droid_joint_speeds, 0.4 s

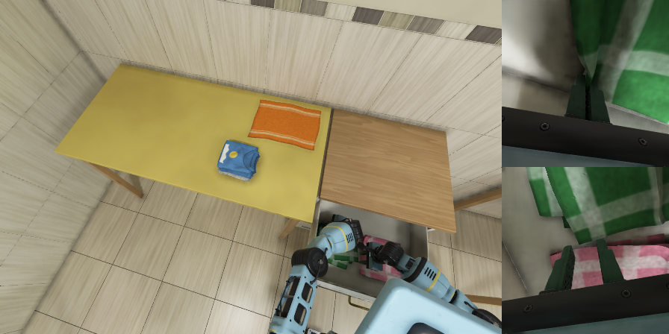R joints 98 29 -87 88 -107 77 -32, 518 -114 634, -5 10 -99, 100 4 -4, 30. L joints 110 -6 -119 43 80 -69 -32, 633 65 604, 18 30 -94, -98 3 -18, 3. Torso joints 301. Base. Camera 311 373 1787, 41 12 -90, 28 -96 -1

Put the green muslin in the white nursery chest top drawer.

[-0.11, -0.07, -0.09, -0.09, -0.23, -0.16, -0.01, 0.73, 0.00, 0.00, 0.00, 0.00, 0.00, 0.00, 0.00, 0.99, 0.000, 0.000, 0.000, 0.000]
